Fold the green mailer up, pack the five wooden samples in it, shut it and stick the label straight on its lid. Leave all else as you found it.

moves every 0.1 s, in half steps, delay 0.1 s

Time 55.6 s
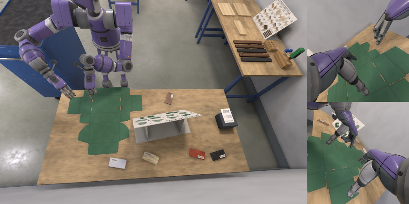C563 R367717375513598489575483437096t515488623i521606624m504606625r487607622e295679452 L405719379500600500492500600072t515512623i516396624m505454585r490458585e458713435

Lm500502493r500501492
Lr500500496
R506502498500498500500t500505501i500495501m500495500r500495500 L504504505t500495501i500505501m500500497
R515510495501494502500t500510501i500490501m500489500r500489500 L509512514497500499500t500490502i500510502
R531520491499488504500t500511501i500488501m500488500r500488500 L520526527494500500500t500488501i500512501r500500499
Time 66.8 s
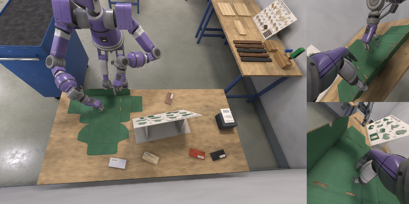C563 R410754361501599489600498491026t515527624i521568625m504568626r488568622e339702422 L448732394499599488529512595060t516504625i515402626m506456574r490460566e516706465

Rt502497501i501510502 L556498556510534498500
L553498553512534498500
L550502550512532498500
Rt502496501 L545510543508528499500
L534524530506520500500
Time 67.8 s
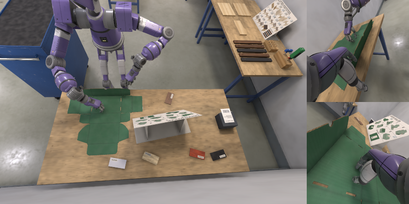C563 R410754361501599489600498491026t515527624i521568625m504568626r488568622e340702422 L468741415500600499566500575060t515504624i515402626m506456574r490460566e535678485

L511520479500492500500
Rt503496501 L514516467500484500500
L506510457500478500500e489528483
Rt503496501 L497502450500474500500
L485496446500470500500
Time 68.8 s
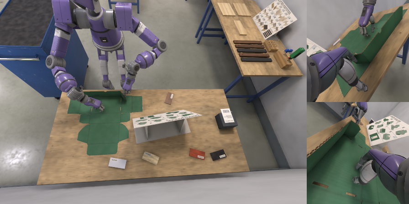C563 R410754361501599489600498491026t514526624i521567625m504568626r488568622e340702422 L462744396500600500534500594058t515504624i515405626m506456574r490460566e523700472

Rt504495501 L444498497500472500500
Ri501510502 L448500504500472500500i500497499
L453502506499472498500
L466502506499478498500i501499500
Ri501510502 L482502502
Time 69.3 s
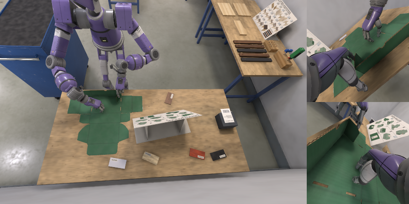C563 R410754361500599489600499491026t515526624i521568625m504568626r488568622e340702422 L448743396500600500507500600061t515504624i514400625m506456574r490460566e509713464

L496504499502498499500i501501501
Rt504494501 Li501502500
Li501502500
L499502498i500502500
hold
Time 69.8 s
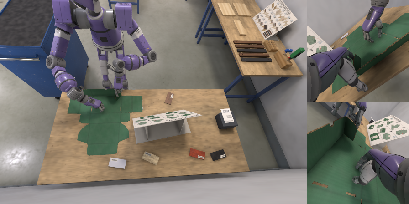C563 R410754361500599489600499491027t515526624i521568625m504568626r488568622e340702422 L446743396500600500502500600060t515504624i515402625m506456574r490460566e506715463

L497502499
Ri500510502
hold
hold
L498502494t500495500i500506500
L497502491
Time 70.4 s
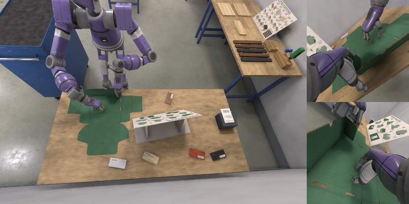C563 R410754361500599489600499491027t515526624i521567625m504568626r488568622e340702422 L445743397500600500502500600060t515504624i515402625m506456574r490460566e506715463

L495502491t500495500i500506500
L493502492t500496499i501506495
Ri501510503 L493500492t500495496i501507493
Rt505495502 L492500490t499494493i500505493
L494502489t500496493i500504492
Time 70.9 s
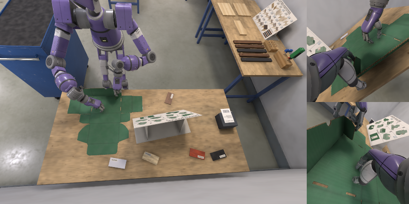C563 R410754361501599489600498491027t515526624i521567625m504568626r488568622e340702422 L444743395500600500502500600045t515495623i515414621m506456574r490460566e504716462

Rt504496501i501512502 L495504491t500497493i500504492
L494506494t500495491i501504493
L494506494t500495492i501505495
Ri501512501 L493506492t500499500i501505497
L493504492t500502503i501504498
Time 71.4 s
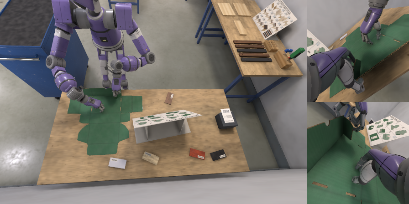C563 R410754361501599489600498491027t515525625i521566626m504568626r488568622e340702422 L442744394500600500502500600034t515487610i516421609m506456574r490460566e502716460

L495504493i501504500
Rt503496501i500512501 L495504493i501505500
L494504494t500500501i500505500
L494504494i500505500
L495502493t500493498i500504499r500500499
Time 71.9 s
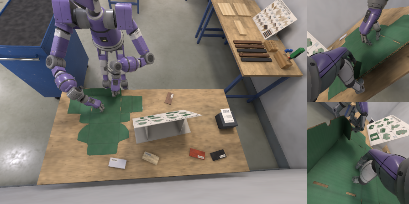C563 R410754361500599489600499491027t515526624i521568625m504568626r488568622e340702422 L440744393500600500502500600033t515490613i517429608m506456574r490460566e500717459

L496502495t501481495i502511495m500500497r500500497
L496502495t503471491i504518490
Ri501510502 L496502495t503474491i503518490m500500497r500500497
Rt503495501 L496504495t503484493i502514495m500500497r500500497
Lt502491492i501509500m500500497r500500497
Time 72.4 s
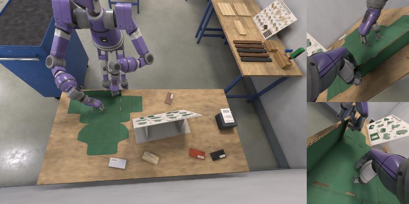C563 R410754361500599489600499491027t515526624i521568625m504568626r488568622e340702422 L439745392500600500502500600002t516467608i520445600m506456571r490460563e499717459

L496506495t502491493m500500497r500500497
L494508496t502487491i501509499m500500497r500499497
L496510495t502484490i502510496m500500497r500499497
L495512493i502512494m500500497
L495512493t504479487i504520491m500500497r500499498
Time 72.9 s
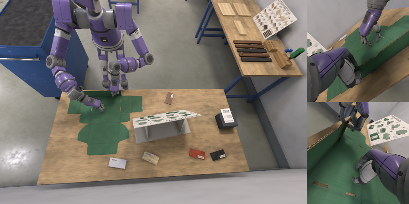C563 R410754361500599489600499491027t515526625i521568625m504568626r488568622e340702422 L439745391500600499502501600002t517467607i519446604m506456566r490459558e499717458

L495512491i504520490m500499498
hold
Rt503495500 L494514494i505520487m500499499r500499499
hold
hold
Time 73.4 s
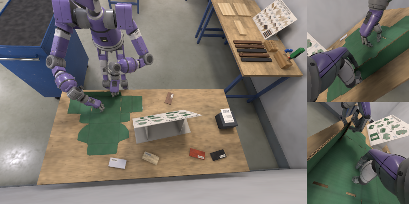C563 R410754361500599489600499491027t515526624i521568625m504568626r488568622e340702422 L439744389500600499501501600002t517467608i519447606m506455563r490458556e498717457

hold
Rt501501500i500502500m500499499 Lt503483491i503516490
Rt501508499i500497499m500497499 L494508500t501494497i501506497
Rt501514497i500493498m500496498 L494494500t500501500i500500501
Rt502519496i500489498m500495499 L494478500t500502500i500499500e503490486
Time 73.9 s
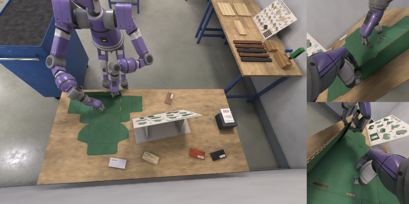C563 R410755361500599489600499491026t515525624i521567625m504566625r488568622e340702422 L439744389500600500502500600002t516468609i519447606m506455562r490457556e498717457

Rt502519495 L495464498t500502499i500498499
Rt501509498i500492499m500499500 L501460496t500502499i500497499
Rt499485504i501505502m500505501 L504458492499504498500t500505499i499492500m500501502r500501502
Ri501507503 L505454485497510497500t500509499i498487501m500501505r500501505
Rm500504501 L514466474492518496500t499512500i497483501m500500506r500501505
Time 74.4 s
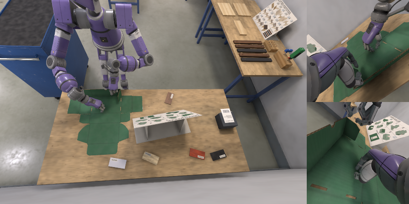C563 R411755361502599489600497491013t516536622i520564624m504565624r488568622e340703423 L439734389501600499504501600010t517473608i519440606m506455564r490458557e498714453

Rt499490502i501507502 L523484464490526495500i498487501m500500506r500501506
Rt499491502 L529498457489532493500t500503499m500500506r500501505
Rt499490502i502507502 L530504453487536494500m500501505r500501504
Rt499489502 L530508453487536492500
Rt499488502i502508502 L530508453487534492500r500500501
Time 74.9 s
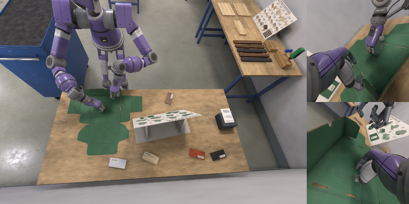C563 R410755361501599489600498491020t515531623i521565625m504567625r488568622e340702423 L446730378505599488532510594027t516482606i516425607m506456573r490460565e506708452

Rt499488502 L532508452485534495500
Rt499487502i501509502 L530508453485534495500
L530508453487534492500
Rt499486502 L530508453487536492500
Rt499486503i501510503 L532508452487536492500
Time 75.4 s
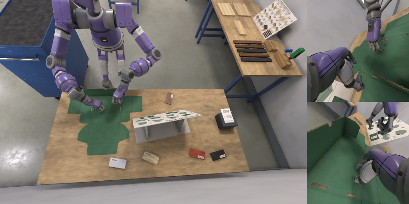C563 R410755361501599489600498491023t515529623i521566625m504567625r488568622e340702422 L454732365506596473562518577027t516482606i516425607m506456574r490460566e513701453

L532508452487534494500
Rt500486502 L532506452485536493500
Rt500485502i501512502 L532506452485536493500
L532508452487534492500
Rt500486502 L530510453487532492500
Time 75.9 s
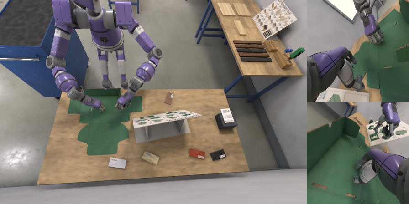C563 R410754361501599489600498491024t515527624i521565626m504567625r488568622e340702422 L462733352500591460584521550027t516482606i516425607m506456574r490460566e515695449

Rt500485502i501513502 L526520461489528493500
L521532469493524492500
Ri502514501 L512550481497514492500
Rt500484501 L507564489499506492500
L505570496502502493500
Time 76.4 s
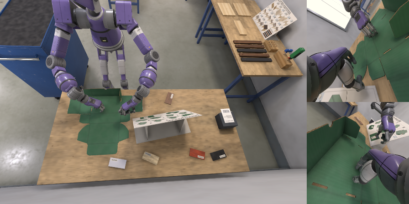C563 R410754361500599489600499491025t515528625i521568625m504567625r488568622e340702422 L468741344497589454594519530027t516482606i516425607m506456574r490460566e509696442

Rt501484501 L504566499502500493500
Rt501484501i501511502 L502554499
Rt501484501 L499538498501500497500
L499536498501500497500
L497536497
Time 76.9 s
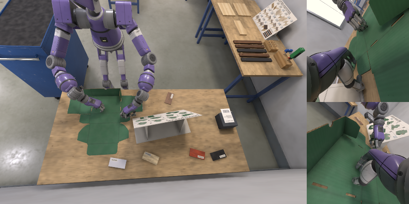C563 R410754361500599489600499491031t514522624i521569625m504567625r488568622e340702422 L469755344501589454595514529027t516482606i516425607m506456574r490460566e503701441

Ri500510502 L490524497
Rt502490502 L485508495
Rt502492502 L482506496e499498496
Ri501509502 L482506498e499498498
Rt503493501 L489506498
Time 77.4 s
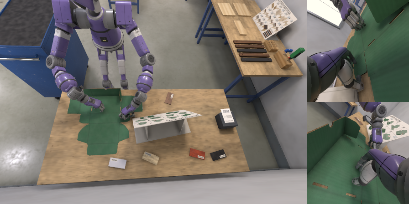C563 R410754362500599489600499491031t514522625i521569626m504567625r488568622e340702422 L466759344502589454595513530027t515482606i516425607m506456574r490460566e501702440

Rt503494501 Lt502500500
Rt503495501
Rt503496501i500508502 Lt503499500
Rt503496501 L493506498499500504500
Rt503497500 L493502498497500516500t504499500
Rt504498500 L493498498493500528500t504498500
Rt504499500i501508501 L493496498491500533500
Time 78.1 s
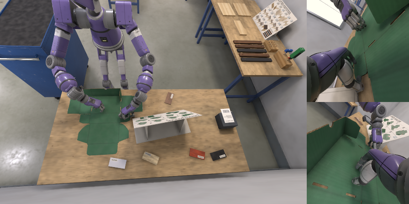C563 R410754362501599489600498491031t514522625i521568626m504567625r488568622e340702422 L465758344498588453594518530028t515483607i516425607m506456574r490460566e501703441

Rt504500500 L496496499489500534500
Rt504501500 L496494499489500534500t504497499
Rt504502501i500507501 L493492498489500534500
Ri500506501 L491492499492500526500t504496498
Rt504503500 L489496498497500516500
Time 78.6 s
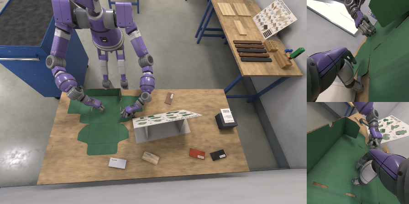C563 R410754361501599489600498491031t514522625i521569626m504567625r488568622e340702422 L466755344473579445584547527029t516484608i516425607m506456574r490460566e498708444

Rt505503500 L486496497t504495498
Rt505504500i500505501 L482494496500500500500t504496498
Ri500504501 L480492497502502495500t504496498
Rt505505499 L478488497504502494500
Rt505506499 L475484496505500490500t505496498
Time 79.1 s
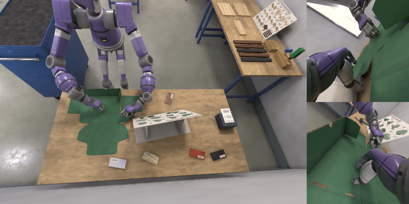C563 R410754361500599489600499491031t514523625i521569626m504567625r488568622e340702422 L466753344471578444583549526027t515482607i516425607m506456574r490460566e498709444

Ri500503501 L471482496506500487500
Rt505507499 L463478497507500485500e521478494
Rt505508499 L457476494507502483500t506498499
Rt505509498 L450480492508502480500
Ri500502500 L449488489510502481500t506500500
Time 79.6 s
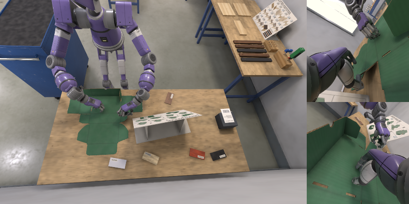C563 R410754361500599489600499491031t514523625i521569626m504567625r488568622e340702422 L462745343483584448589535528024t515480605i516425607m506456574r490460566e504703443

Rt505508498 L447494487514504486500
Rt503504500i501502501 L448502487517506489500t504502501
Rt502503500 L453510487518506496500t503503501
L455518487516506503500t501505502
Rt501501500i501500501 L458524490515506505500t499506502
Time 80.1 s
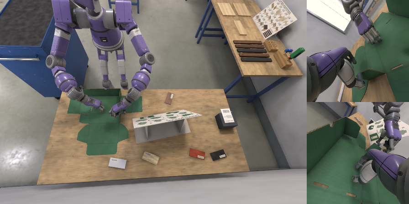C563 R410755362501599489600498491024t517529624i521570625m504567625r488568622e340702423 L450740341492591459594521528022t521478604i516425607m506456574r490460566e499696434

L459524492515508505500t498505502
Rt500501501i501500501 L457512492512508504500t497502501
Rt499501501 L457514494512506504500t497501501
Rt499500501 L462522495514506503500t497500500
L466528493511506502500t498499500
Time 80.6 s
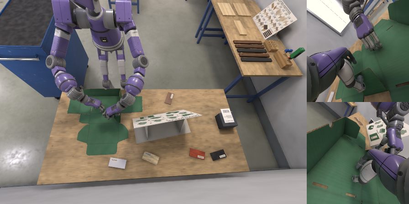C563 R410754361501599489600498491024t518529624i521569626m504567625r488568622e340702422 L438745341486595472595521524029t518484607i516425607m506456574r490460566e487695427

Rt498499500i501500500 L468534494507502502500
Rt497498500 L473538497504500501500
L482536496t500499499
Rt496498500i501499500 L488532496t500499499
L492522496t500499499
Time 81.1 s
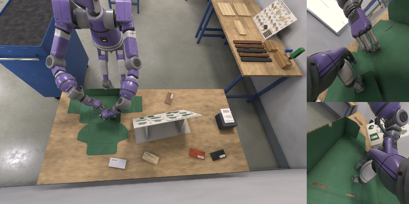C563 R410754361500599489600499491025t518528624i521568625m504567625r488568622e340702422 L430754341484596479595521523028t516483607i516425607m506456574r490460566e475695422

Rt495497501 Lt500499500
hold
Rt495497501
Rt495497501
Rt494496501i500500501
L501502497
L514478497
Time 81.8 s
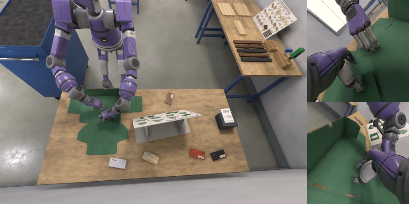C563 R410754362500599489600499491025t516528624i521568625m504567625r488568622e340702422 L430756340485596478595520523026t516482606i516425607m506456574r490460566e473694422

Rt494495500i501500501 L527452499498500501500
L532454499496498499500e560494514
L528468501493496498500
Rt496496500 L532464499489496498500
Ri501503500 L544454503486494497500
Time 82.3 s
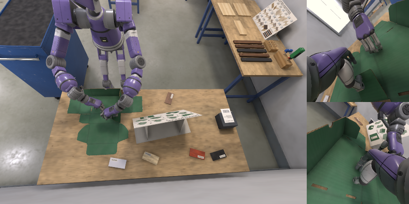C563 R411754362501599489600498491027t512525624i521566625m504567625r488568622e340702422 L436746341486596475595520524026t516482606i516425607m506456574r490460566e484694425

Rt498497500 L556456514486496497500
Rt499498501i501503501 L564466524487498498500
Rt500497501 L569480537491502499500
L573494548493506498500
Rt500497501 L577500553496508499500e567496561
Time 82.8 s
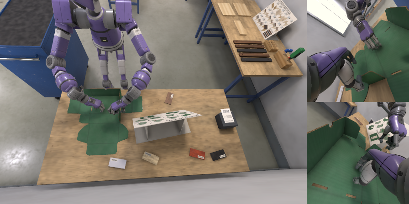C563 R410755362501599489600498491026t512526624i521567625m504567625r488568622e340702422 L451735346489592463595521524026t516482606i516425607m506456574r490460566e503694436

Rt501497501 L576502558496508499500
Ri500503501 L576502558496508499500
Rt502497501 L576504558496510499500
L577504555496510499500
Rt503497501 L575506556497508499500
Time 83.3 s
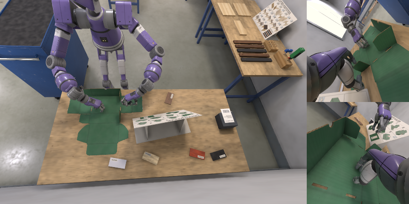C563 R410754362501599489600498491026t513526624i521567625m504567625r488568622e340702422 L472735362487590458597521515026t516482606i516425607m506456574r490460566e520693453

Ri500503501 L562516543499506498500
Rt504497501 L550530533499506496500
L530548519499504496500
Rt505497501 L519562506501500496500e495510504
L510564498502500493500
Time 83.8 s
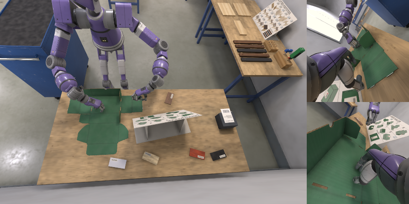C563 R410754362501599489600498491026t513526624i521567625m504567625r488568622e340702422 L488741373487589456598519509026t516482606i516425607m506456574r490460566e526692465

Rt506497501 L508562497502500493500
L504550499502500495500
Rt506497501 L501534497501500496500
Rt507497501i500504501 L499532498
L495536498
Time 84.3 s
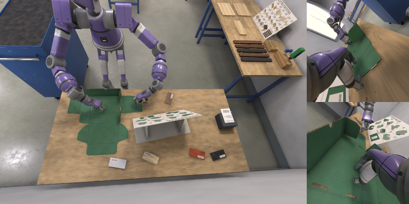C563 R410754361501599489600498491026t513526624i521567625m504567625r488568622e340702422 L490755373491590457599514509026t516482606i516425607m506456574r490460566e523696463

Rt508496501 L490524497
L486510497
L482506498t501501500
Rt509496501i499504501 L482506496
L486506497t502500500
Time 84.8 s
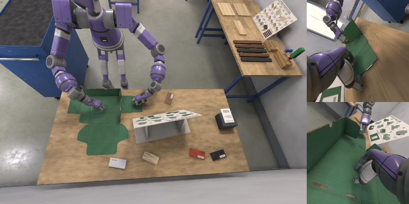C563 R410754361501599489600498492026t513526624i521567625m504567625r488568622e340702422 L488759373492590456599513509027t515482606i516425607m506456574r490460566e521698463

Ri499504501
Rt510496500 Lt503498500
hold
L491506499502500506500
Rt509498501 L493502498500500517500t503497499
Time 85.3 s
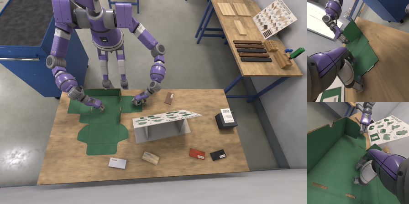C563 R410755362501599489600498492027t515525624i521567625m504567625r488568622e340702422 L487759373493590456599513510028t515484607i516425607m506456574r490460566e521698463

Rt508498501 L496498499498502530500
L496496499498502537500
L495496498497500537500t503497498
Rt507498501 L493492498497500537500
L493490498497500533500t503496498
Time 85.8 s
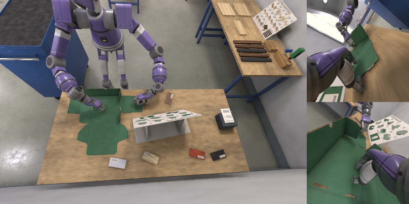C563 R410754362500599489600499492027t516525624i521567625m504567625r488568622e340702422 L487756373472585455593536509028t516483607i516425607m506456574r490460566e518702462

L491492499499500526500
Ri500505502 L489494498500500517500
Rt507499501 L486496497500500506500
L484494497500500500500
Rt506499501 L482490496501500496500t502498500
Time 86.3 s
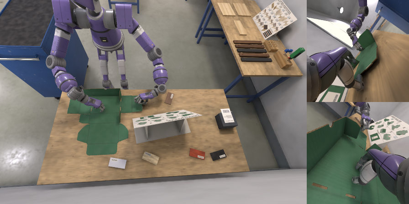C563 R410754362500599489600499492027t516525624i521567625m504567625r488568622e340702422 L487754373457578453585552508026t517481606i516425607m506456574r490460566e515705461

Rt506500501 L480486497502500493500e516486509
Ri499506501 L477482496502502489500t502498500
Rt505500501 L473480495503502486500
Ri499506501 L469478496503500484500t501498499
L464476496501500485500
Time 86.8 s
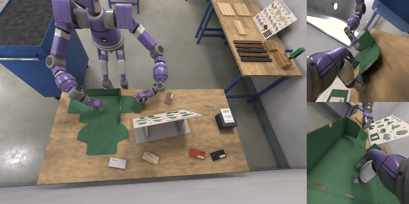C563 R410754362500599489600499492026t516526625i521567626m504567625r488568622e340702422 L486749373466582454590542509027t517482607i516425607m506456574r490460566e520700463

Rt505499500i500506501 L462478495501502485500
L459482493503502486500t501498500
L459486493503500486500
L466490495504500488500
Rt504499500 L494486496502500489500
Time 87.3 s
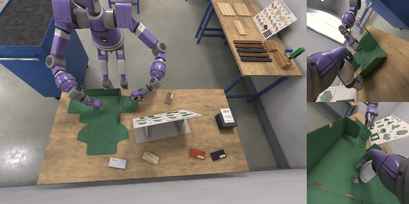C563 R410754362500599489600499492026t516526625i521568625m504567625r488568622e340702422 L478743373479587456596528509026t517481606i516425607m506456574r490460566e523695464

Rt504498500 L523490498500500489500t500499500
Ri500505501 L543514501
L551538501t499500500
Ri500505501 L544558499
Rt503499501 L525560499
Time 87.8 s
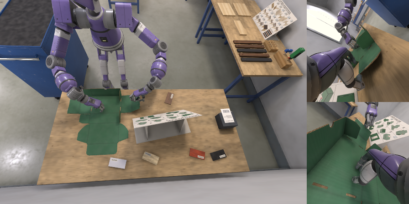C563 R410754362501599489600498492027t516526624i521568625m504567625r488568622e340702422 L485745373485589456597521509025t517481606i516425607m506456574r490460566e524694464

L497546497t499501500
L471524496e494508494
L460492495e503494497
L449464493e508486497
L450448492
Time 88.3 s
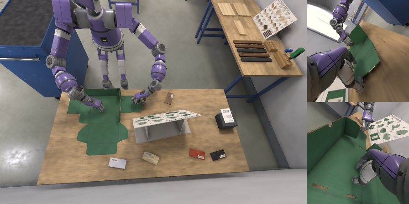C563 R410754362500599489600499491028t516525625i521567625m504567625r488568622e340702422 L484752373485589456597521509028t516484607i516425607m506456574r490460566e522697463

L462440495503500501500
L456442495507502502500
Rt502500501 L446444492511502502500
Ri500504502 L439454490513504502500
L435464492515504501500
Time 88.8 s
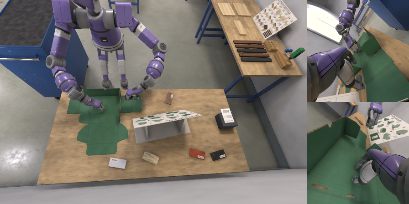C563 R410754362500599489600499491028t516525625i521568625m504567625r488568622e340702422 L470737372484590460597521509026t516482607i516425607m506456574r490460566e524692460

L433474490516504503500
Rt502501500 L433484492516504503500
Ri500505501 L435494492515502501500e474498456
Rt501501500 L440500492515502501500
L444506493511502502500
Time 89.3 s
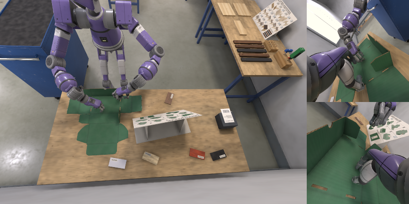C563 R410754362500599489600499491027t516525625i521567626m504567625r488568622e340702422 L452730372483595474597520509026t516482607i516425607m506456574r490460566e517691448

Rt501502499 L453510494509502501500
L475508494
L499502496
Ri501505501 L536494500494498500500
Rt501503500 L566484501487498500500
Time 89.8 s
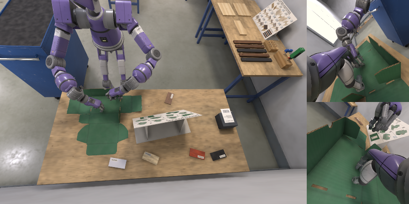C563 R410754362501599489600498491028t515525624i521567626m504567625r488568622e340702422 L443731371482596481598520509026t516482607i516425607m506456574r490460566e512692443

Rt501503500 L571478502485498505500
L556472501487498511500
L536454500492498513500
Rt501504500 L518444498496498512500
Rt500504500 L508462497498500507500e510484505
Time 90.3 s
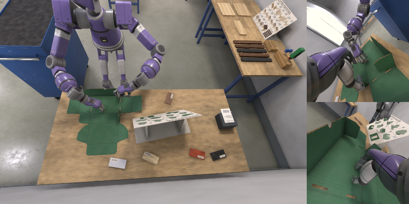C563 R410754362501599489600498491028t516525624i521568625m504567625r488568622e339702422 L457723372476592469596528509026t516482607i516425607m506456574r490460566e521690452

L503488497
hold
hold
Ri501503500
hold
hold
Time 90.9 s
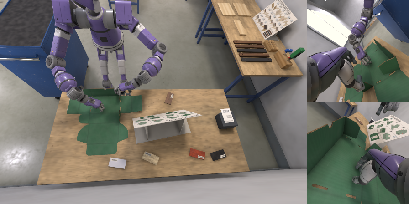C563 R410754362500599489600499491027t516526624i521568625m504567625r488568622e340702422 L458718372473591469595531509026t516482607i516425607m506456574r490460566e522688453

Rt499503500 L500504494
Ri500502501
Ri500501501 L501502496
hold
hold
Ri501501501 L513512500
